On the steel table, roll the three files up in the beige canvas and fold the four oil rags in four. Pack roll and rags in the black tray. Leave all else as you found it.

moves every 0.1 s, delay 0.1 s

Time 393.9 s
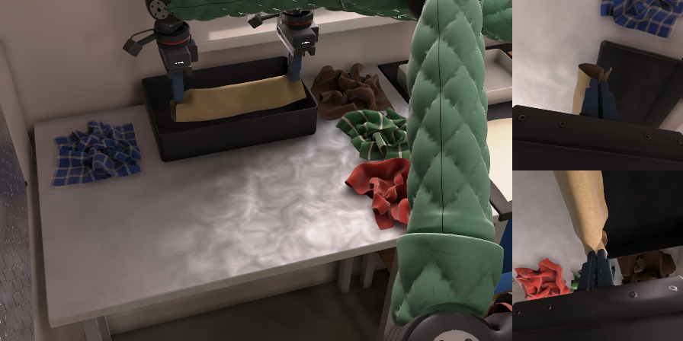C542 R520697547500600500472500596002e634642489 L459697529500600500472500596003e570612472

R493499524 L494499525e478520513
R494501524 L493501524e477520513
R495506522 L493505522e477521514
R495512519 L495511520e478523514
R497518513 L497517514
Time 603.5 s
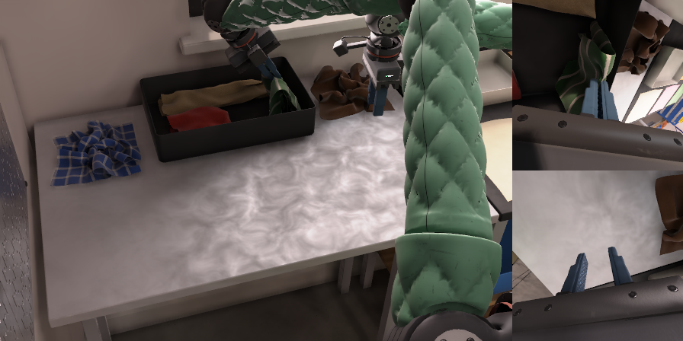C542 R564706528500600500488500599033e687657501 L511712563551585514581447524003e568614474

L489513495e497529516
L489513496e495527515
L489512496
L488512494
L488513494
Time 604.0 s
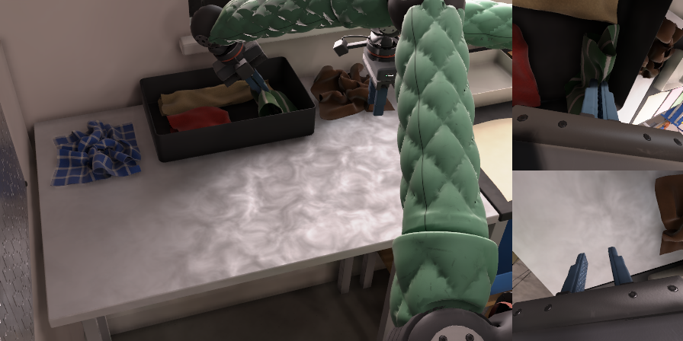C542 R564706528500600500488500599033e687658501 L504719561551585514581447524003e566621478

L488512495
L489512496501500499500
L489513496e487525512
L490514497e493531514
L492514497500500499500e492529513
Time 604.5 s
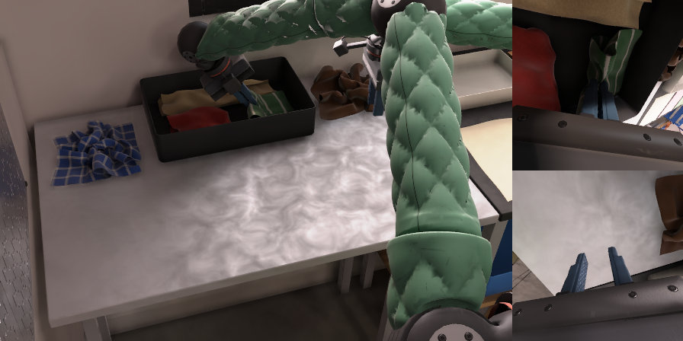C542 R564706528501600500488500599033e687658501 L497727559552584515581446524003e562628482

L493512497
L494510497501500499500
L496507498501500499500
L498505498
L500502499
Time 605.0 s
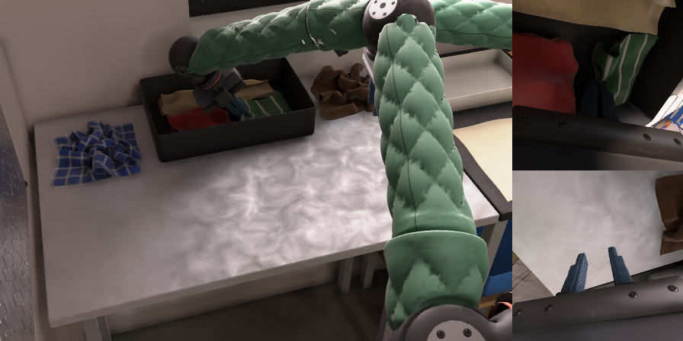C542 R564706528501600500488500599033e687657501 L494734558554583515580444523003e559632484

hold
hold
hold
L501498499500500500515
hold
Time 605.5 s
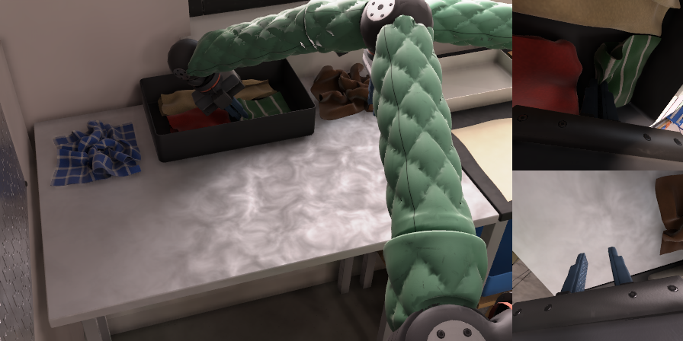C542 R564706528500600500488500599033e687657501 L493734558554583515580444523008e559632484

hold
hold
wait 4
L496495497
L491492495
L486487494500499502500
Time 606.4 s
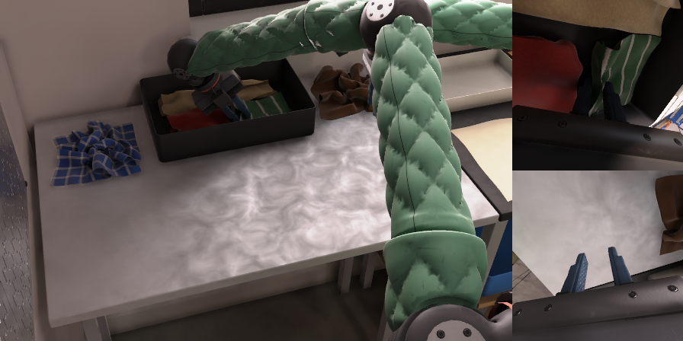C542 R564706528500600500488500599033e687657501 L492733558554583515580444523018e557632483

L485483494499499504500
L488479495498500507500
L494478496497501509500
L500476498497500510500
L504475499497500510500
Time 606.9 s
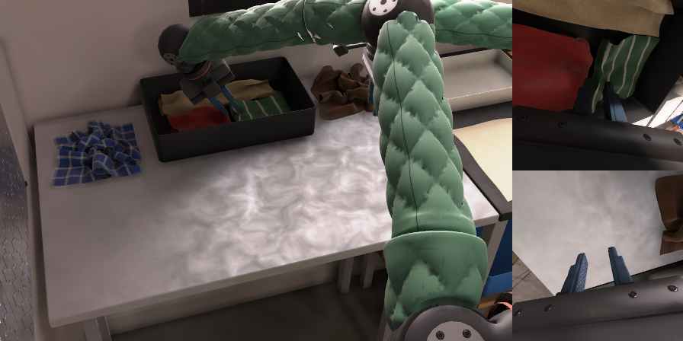C542 R564706528500600500488500599033e687657501 L486724556544589513585454525018e563629482

L507476501498500510500
L508477501498500509500
L510477501497500508500
L510478500497500508500
L511478501497500509500
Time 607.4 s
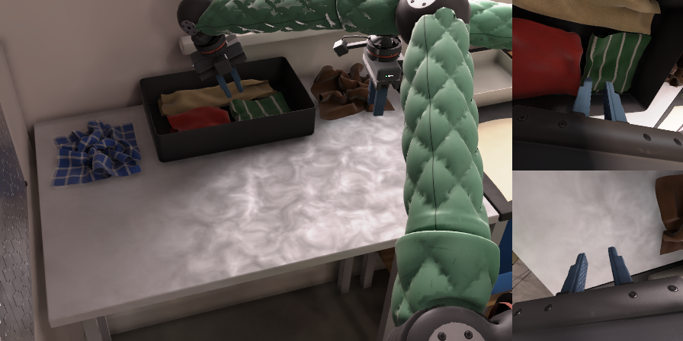C542 R564706528501600500488500599033e687657501 L489712557529595509591470527018e576626480

L511478501498500509500
L510480501498500507500
L507482500498500506500
L506486500498500505500e503504501
L505490500499500503500e500505502
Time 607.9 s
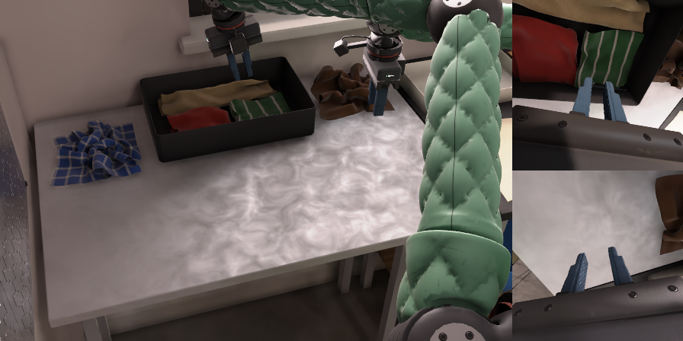C542 R564706528500600500488500599033e687658501 L494703558515599505595484528018e586626478

hold
L501497499
hold
hold
R499499502500500500493 L497498491500500501515
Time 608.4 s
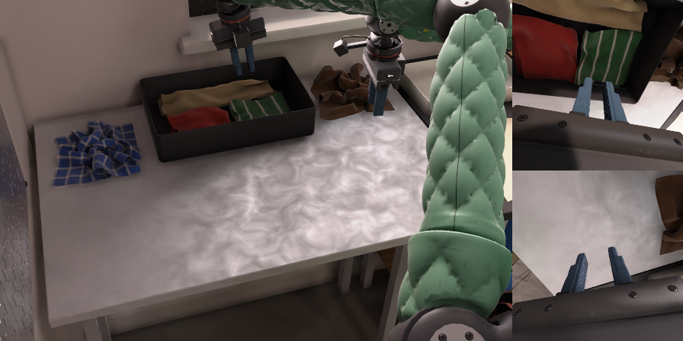C542 R564706528500600500488500599033e687658501 L495701558514599504595485528018e586625477

R498500506 L492498481499499503500
R496501510 L487498472499498504500e495492497
R496501512501500500493 L484498467499498504500e491484494
R495501514 L481497462499497504500e488479491
R494501514501500500493 L482498463498497504500e491486494
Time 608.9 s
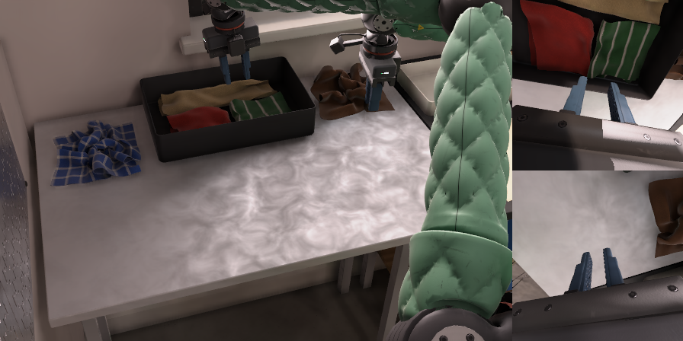C542 R562707534501600500489500599019e683658501 L488701545508600503595491531033e586616472

R495502514 L482497464498498504500e492490496
R495503516500500501496 L482499464498498504500e489486494
R493505523 L482499464498497504500e489489495
R490507529501501500497 L482499463499497504500e492496499
R489511531 L482501464499496503500
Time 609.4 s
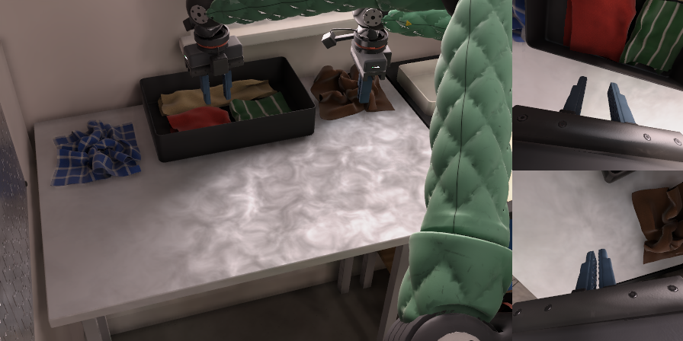C542 R558710544500600500489500599000e676661502 L478701526501600501593498536033e584607467

R490513528 L482503465499495501500
R493513524 L482504465499495501500
R495509517 L482505465500495500500
R497507514 L483504465500494500500
R496507513 L482504465500494500500
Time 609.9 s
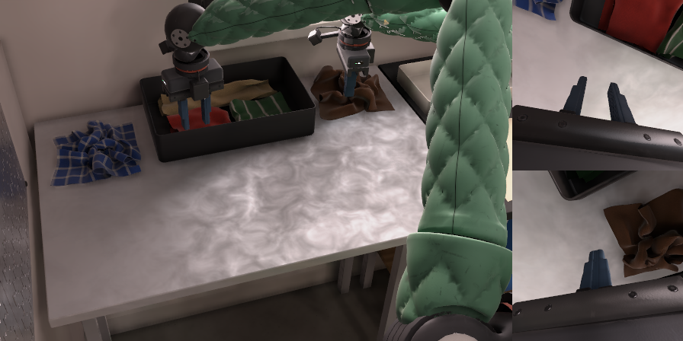C542 R553717558501600500489500599000e667665502 L467705508500600500590500544033e579605466

R496507511 L484504470500495501500e483503504
R497506510 L486504474500496500500
R499504508 L491502480500497500500
R499502505 L494500485
R500500502 L498499492499499501500
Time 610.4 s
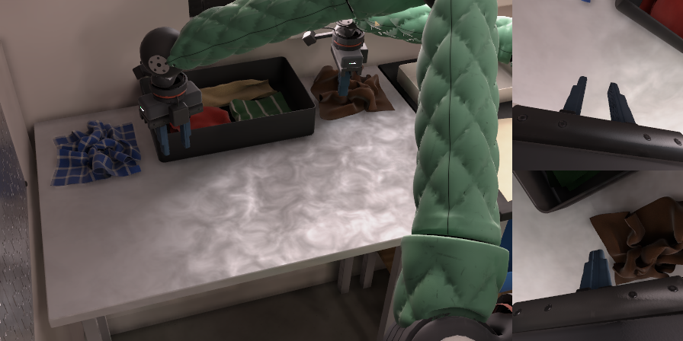C542 R551720563501600500489500599000e662668502 L460707495500600500586500551033e574603465

R501499500 L500498497
L501498499500499500500
hold
R501499499
R499503500
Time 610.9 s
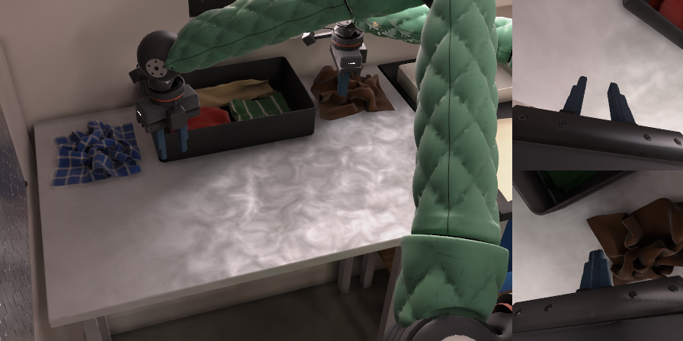C542 R551721564501600501489499599000e662668502 L459707494500600500585500552033e573603466

R498508502
R497514504499499501500
R496517505
R495519505
R495519505
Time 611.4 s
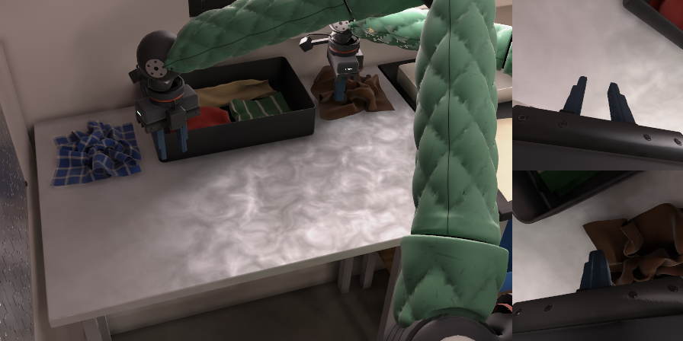C542 R549728566500600500488500599000e658673501 L459707494500600500585500552033e573603466

R496517504
R498514503
R499510501
R500507499
R500503499
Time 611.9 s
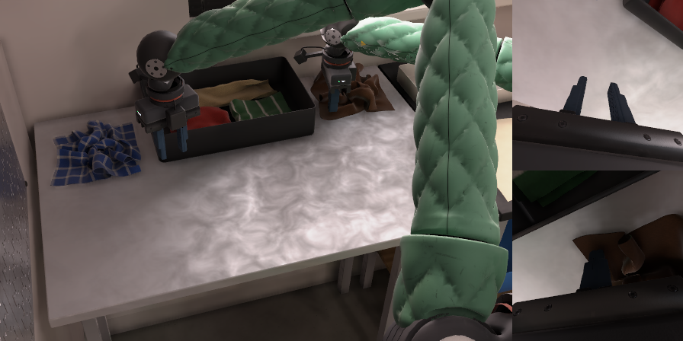C542 R547737568500600500488500599000e655677501 L459707494500600500585500552033e574603466

hold
hold
hold
R502501499
R502503499
hold
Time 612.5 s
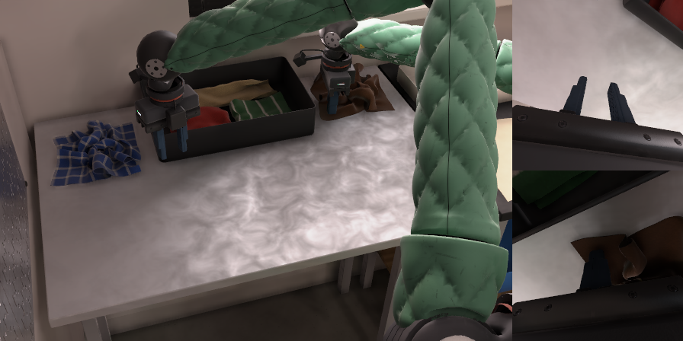C542 R547738568500600500488500599000e655678501 L459707494500600500585500552033e573603466

hold
hold
hold
R501499499
R501500499
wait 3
R502500494
R504500487
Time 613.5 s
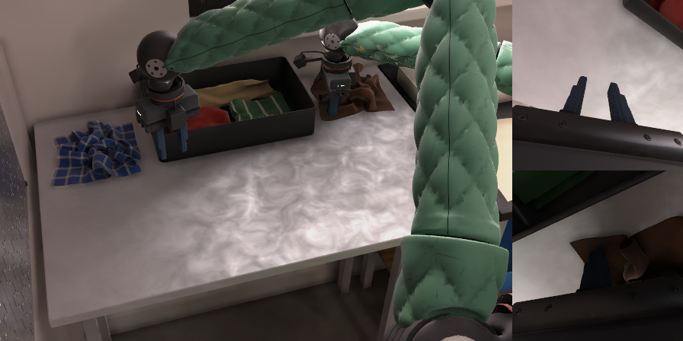C542 R547739568500600500488500599000e656678501 L459707494500600500585500552033e573603466

R508500477
R511500469
R511500464
R511500463
R509500461
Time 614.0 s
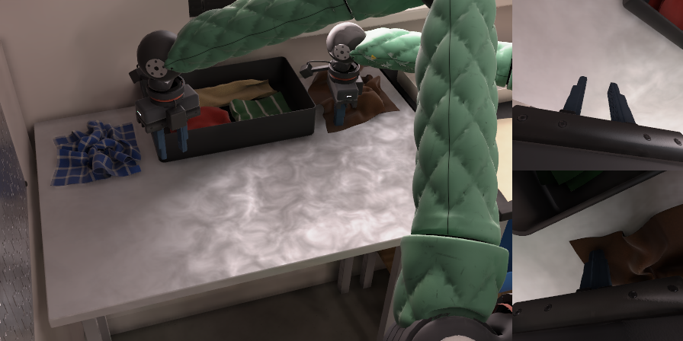C542 R551739554500600500488500599000e668677503 L459707494500600500585500552033e573603466

R506500461
R503500462499499500500
R499500461499498500500
R495500462
R491500463500498500500
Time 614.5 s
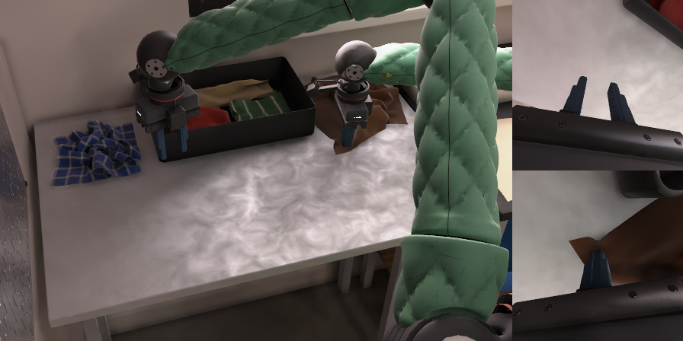C542 R552739535500600500487500599000e674676503 L459707494500600500585500552033e573603466

R486500464500497500500
R483500466499497500500
R480500467499497500500
R477500469
R475500471500498500500
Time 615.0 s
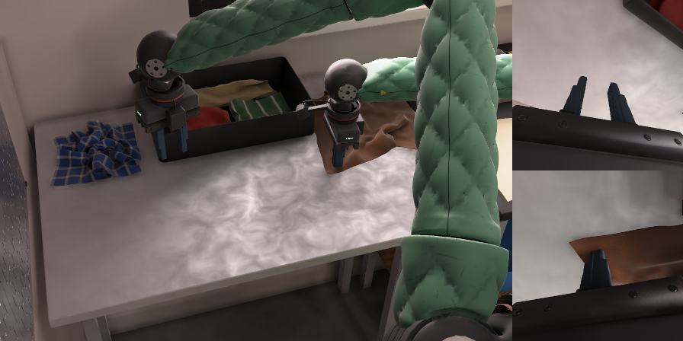C542 R543739518500600500482500598000e667675503 L459707494500600500585500552033e573603466

R473500473500497500500
R470500475500497500500
R469500479500497500500
R467500481
R466500483499498501500
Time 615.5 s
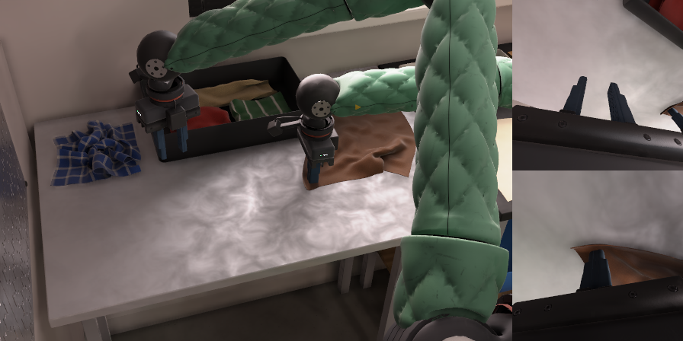C542 R527739506501600501478500597000e651675500 L459707494500600500585500552033e573603466

R465500485500498501500
R466500486500498501500
R465500485500497500500
R465500485
R467500486500498501500
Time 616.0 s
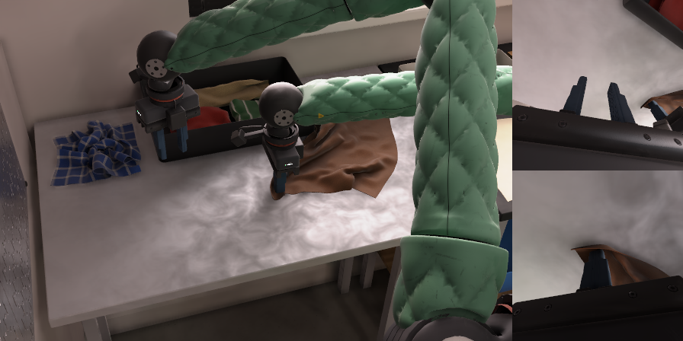C542 R509739499501600500474500597000e633676495 L459707494500600500585500552033e574603466

R471500487500498501500
R477500490
R483500492
R490500495500499501500
hold
